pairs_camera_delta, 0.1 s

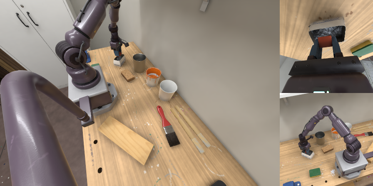R -182 -334 781, 0 59 81, -32 76 -56, 31. Camera 517, 0 -59 -80

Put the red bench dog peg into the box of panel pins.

position x=+1 y=+14 z=+19 rotation rx=+0.0 ry=+0.3 rz=+0.4 grip=-31
